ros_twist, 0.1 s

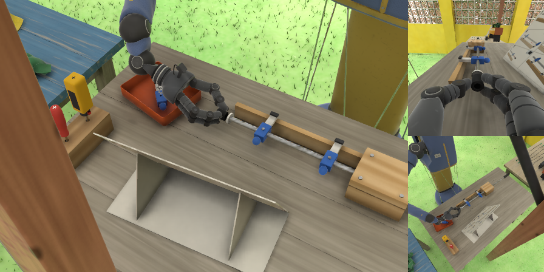R 727 -142 59, -16 94 -29, 99 15 -4, 17, tips 0 -19 176, 15 20 178, -15 20 177. Camera 1431 461 1043, -47 -44 -76, -65 76 -4

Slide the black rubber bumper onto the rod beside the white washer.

twist: {linear: {x: -0.008, y: 0.023, z: 0.002}, angular: {x: 0.00, y: 0.00, z: 0.00}}
gripper: {position: 0.002}
thumb: {thumb_x: 0.000, thumb_y: 0.000, thumb_z: 0.000}
index: {index_x: 0.000, index_y: 0.000, index_z: 0.000}
middle: {middle_x: 0.000, middle_y: 0.000, middle_z: 0.000}
